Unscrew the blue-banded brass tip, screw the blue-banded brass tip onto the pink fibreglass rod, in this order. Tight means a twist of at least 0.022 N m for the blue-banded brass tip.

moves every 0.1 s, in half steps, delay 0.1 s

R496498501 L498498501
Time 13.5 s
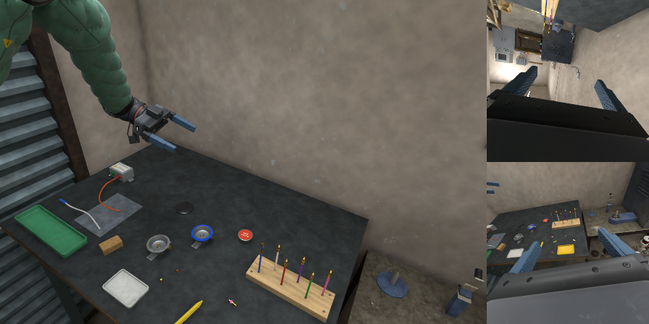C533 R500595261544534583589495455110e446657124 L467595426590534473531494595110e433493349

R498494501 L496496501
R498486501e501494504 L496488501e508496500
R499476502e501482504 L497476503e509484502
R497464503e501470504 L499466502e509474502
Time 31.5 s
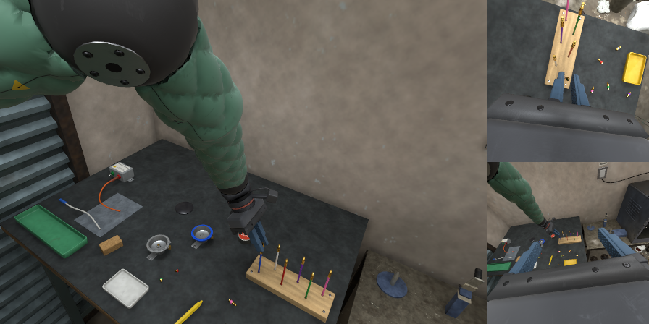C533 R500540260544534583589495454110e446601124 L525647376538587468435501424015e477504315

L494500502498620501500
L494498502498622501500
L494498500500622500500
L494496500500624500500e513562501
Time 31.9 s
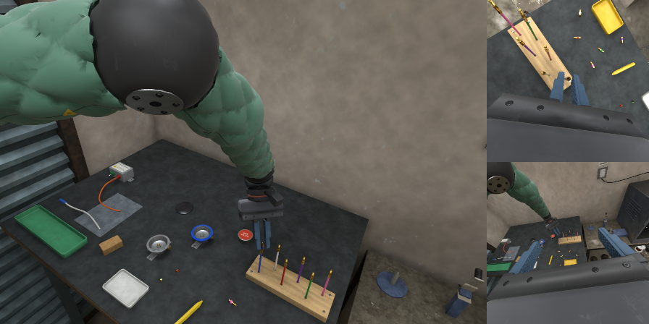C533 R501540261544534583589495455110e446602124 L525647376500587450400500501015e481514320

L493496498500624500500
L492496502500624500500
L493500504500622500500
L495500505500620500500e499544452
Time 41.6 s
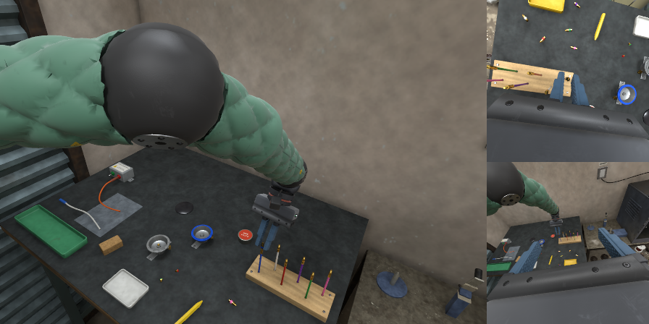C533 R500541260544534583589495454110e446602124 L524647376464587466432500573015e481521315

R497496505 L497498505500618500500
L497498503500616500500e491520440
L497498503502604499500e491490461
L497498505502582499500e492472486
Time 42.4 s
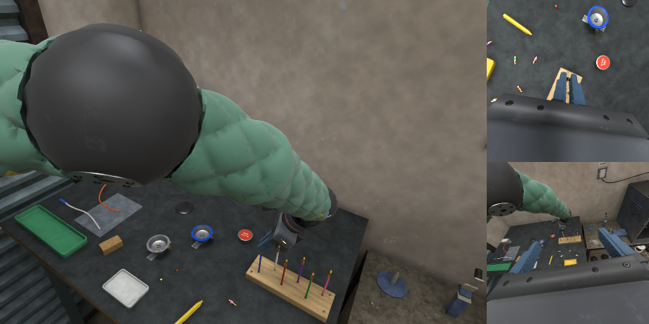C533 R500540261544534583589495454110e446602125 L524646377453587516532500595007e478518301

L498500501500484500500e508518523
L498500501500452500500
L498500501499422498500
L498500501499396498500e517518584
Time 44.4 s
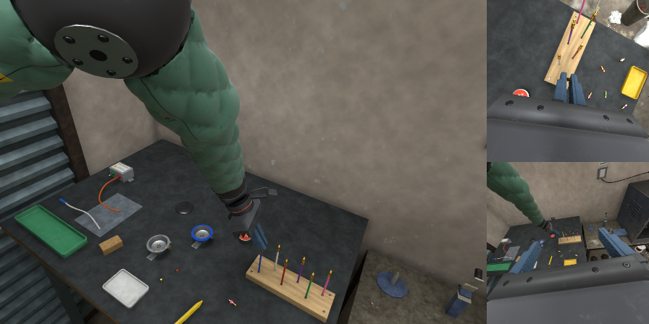C533 R501541261544534583589495455110e446602125 L525646377547587484468500405007e475500311

R495496504
L496496501
hold
hold
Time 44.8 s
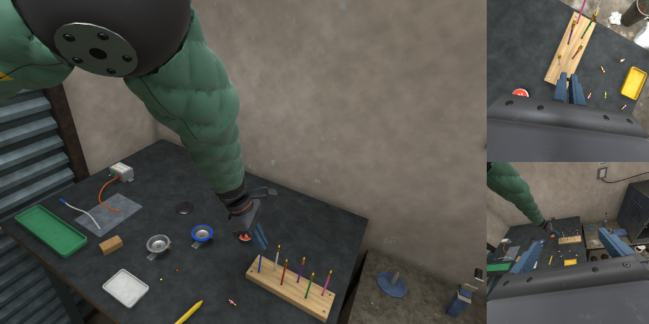C533 R501540261544534583589495454110e446602125 L525646377547587484468500405007e475499310

hold
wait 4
L496498501500500500510
L496498501500500500508
hold
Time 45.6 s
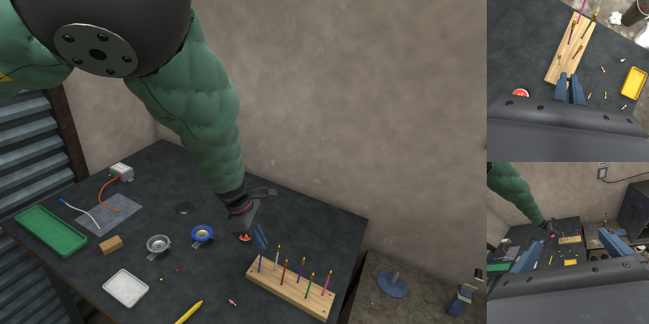C533 R500540261544534583589495455110e446602124 L525646377547587484468500405008e475499310

hold
L499498502500506500500
L499498502499534498500
L498500501499566498500
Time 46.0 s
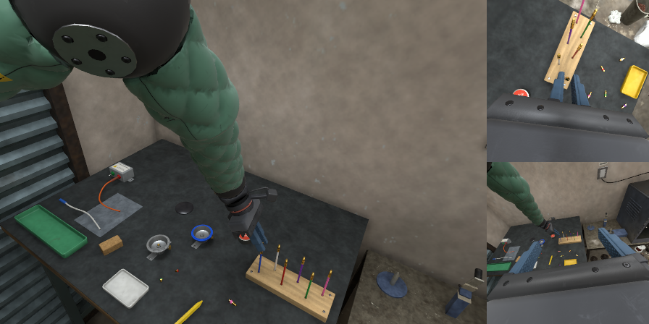C533 R500540261544534583589495455110e446602125 L525646376546587480459501409015e476500312

L496502501498594501500
L496500501498612501500e520550550
L494498502500618500500
L494496500500620500500
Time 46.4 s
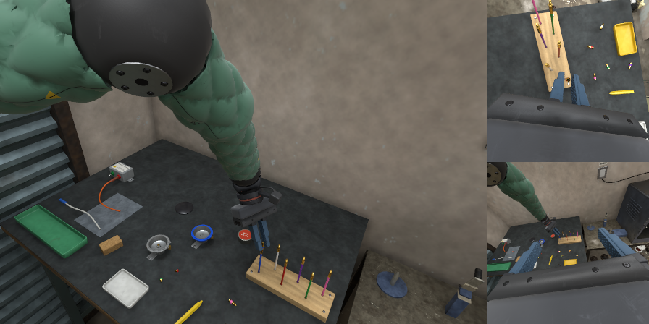C533 R501540261544534583589495454110e446602125 L525647376519587454407500462015e479508320

R496496499 L493496498500622500500e515564510
L494496500500622500500
L494498502500622500500
L494498502500622500500e507558473
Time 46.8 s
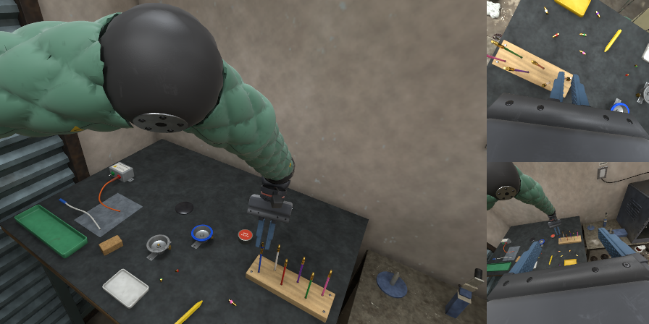C533 R501540261544534583589495454110e446602124 L524647376476587456412500548015e481519318

L495498504500624500500
L495498505500618500500
L495498504500618500500e495534437
L495498504500610500500e492508450
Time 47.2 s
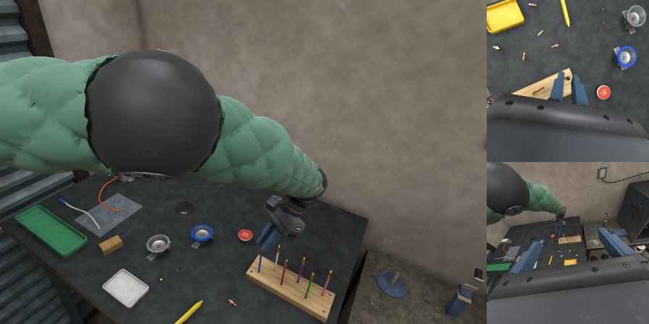C533 R501540261544534583589495455110e446601124 L524646377451587490480500598015e480524306

L497498505502592499500e492478479
L497498505502566499485e495474497
R498496507 L499496504499538498500
hold
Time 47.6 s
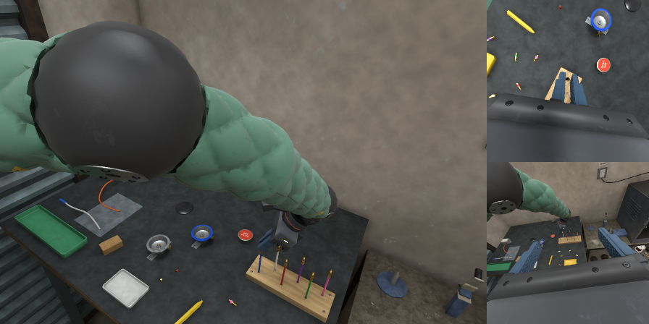C533 R500540261544534583589495454110e446601125 L524646377453587516531500595007e478517302

L499500502500502500500
L499500502500494500500
L498500501500466500500
L498500501499434498500
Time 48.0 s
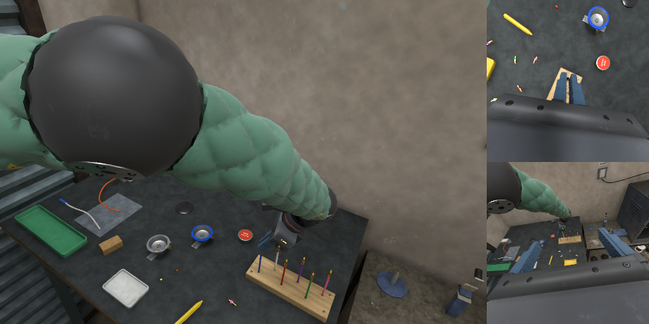C533 R501540261544534583589495455110e446601125 L524646377451586512524500597007e479517304

L498500501499404498500e518522578
L498500501502388499500
L500500500502378499500e511504582
L500500500502378501500
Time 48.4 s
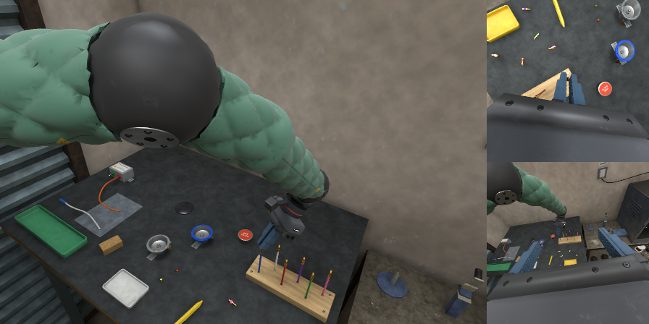C533 R501540261544534583589495454110e446601125 L524646376457587474451501587007e481516319

L500500500502376501500
L502500499502374501500e498478544
R498498501 L502500499501374502500
L502500501499374502500
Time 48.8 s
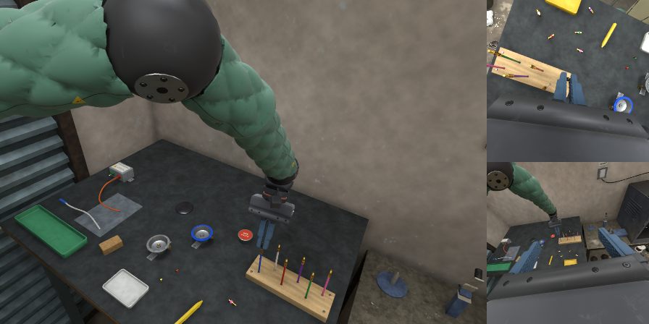C533 R500540261544534583589495455110e446602124 L524646376493587451401501517007e480508328

L502500501499376502500
L502500501499376502500
L501500504499382502500e492486448
L501500504499388502500e494502421
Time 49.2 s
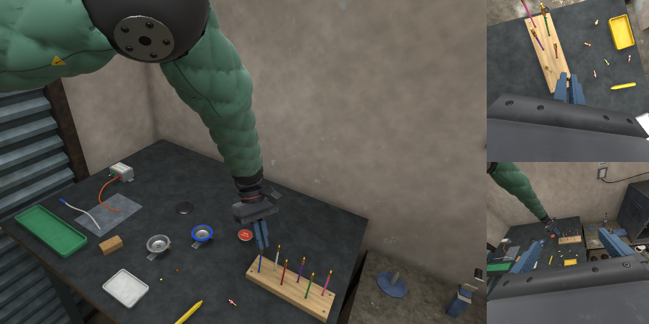C533 R500540261544534583589495455110e446602124 L525646376534586463425502434007e477499324

L499500502499408502500e496514420
L499500502497432503510e497514437
R495496505 L497500503496462501508
hold
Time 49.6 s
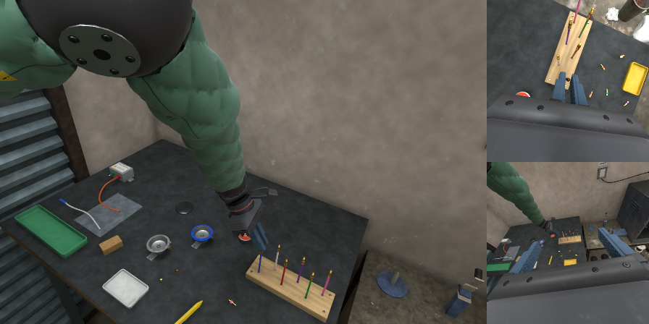C533 R501541261544534583589495455110e446602125 L525647376547587484467500406015e475500310

hold
L496496501500506500500
L498496499500532500500
L499496496500566500500
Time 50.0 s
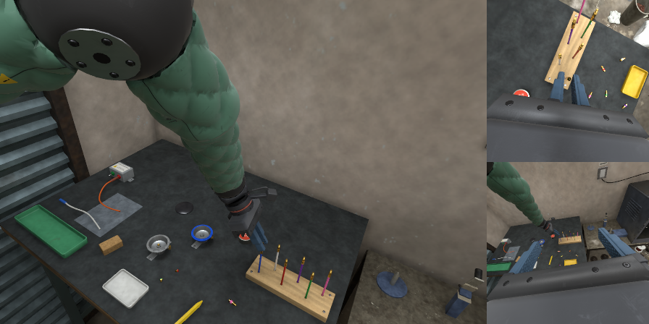C533 R500540261544534583589495454110e446601124 L525646376546587480459500409015e476501311

L498498499500594500500
L497500503500612500500e520550550
L495500504500618500500
L492496502498622501500
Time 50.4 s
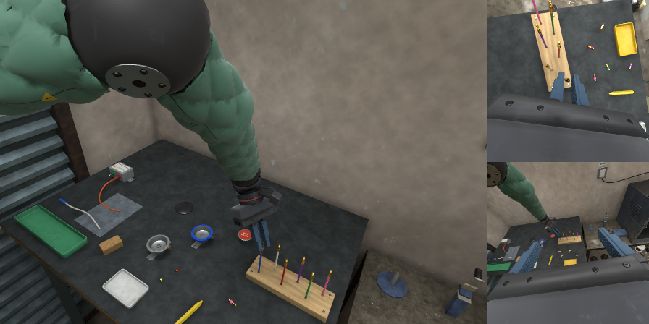C533 R501540261544534583589495454110e446602125 L525647376519587454407501463015e479509320

L491496498498620501500
L494496500500624500500
L494498500500622500500e511564487
L494498502500622500500
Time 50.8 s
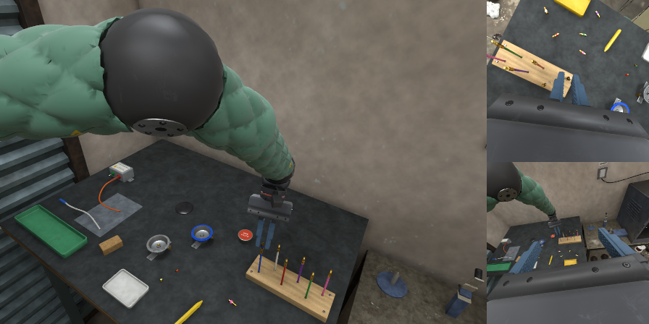C533 R501540261544534583589495454110e446601124 L524646376476587456412500548015e481519318

L495498505500622500500e502548464
L495500504500622500500
L495498505500618500500
L497498503500610500500e490504449
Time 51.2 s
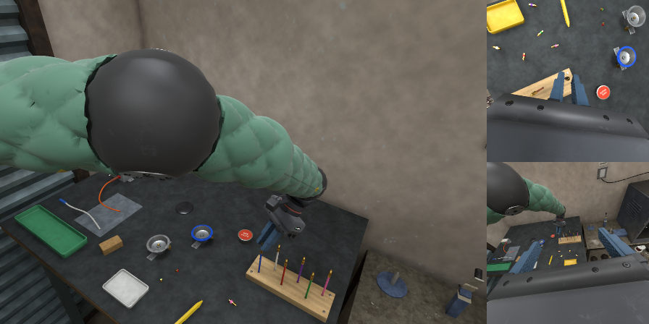C533 R501540261544534583589495455110e446601124 L524646377451586490481500598015e480524306

L497498503502590499500e493476481
L499496504501568498485e495472495
L499498504499538498500
hold
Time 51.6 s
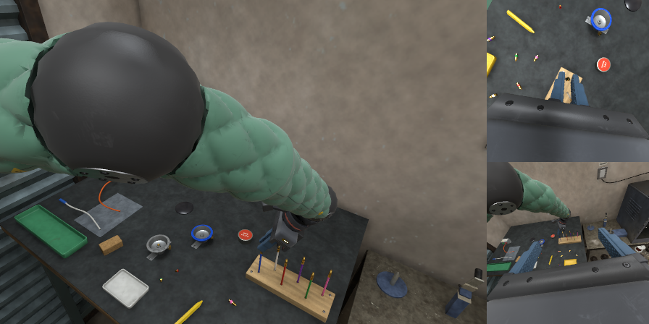C533 R500540261544534583589495454110e446602125 L524646377453587516532500595007e478517301

hold
L499500502500494500500
L496500501500466500500
L496500501500432500500
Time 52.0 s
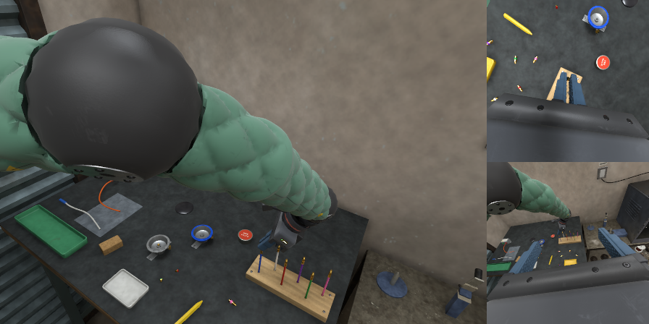C533 R500540261544534583589495455110e446602125 L524646377451587512524500597007e478518303

L496500499500404500500e518520580
L498500499502388499500
L498500499502380499500
L499500498502376499500e506494573
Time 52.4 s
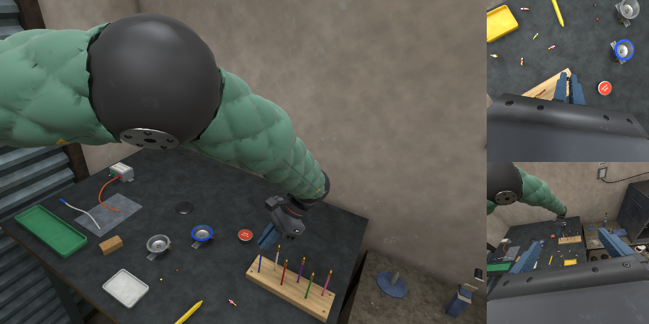C533 R500540261544534583589495454110e446602125 L524646376457587474450501587007e481517318

L499500498502378501500
L500500500501374502500
L502500499499374502500
L502500499499376502500e492468517
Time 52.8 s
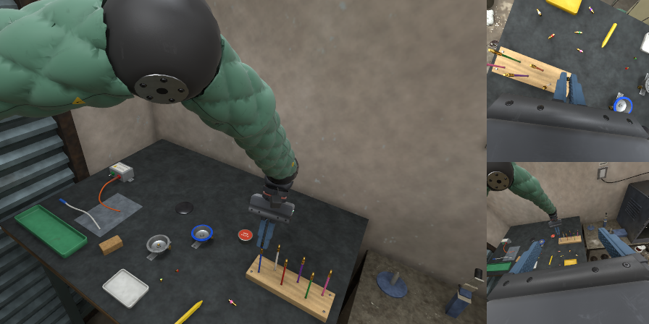C533 R500540261544534583589495455110e446602124 L524646376493587450401501516007e480509328

L502500499499376502500
L502500501499378502500
L501500502499382502500e492484450
L501498502499390502500e495502423
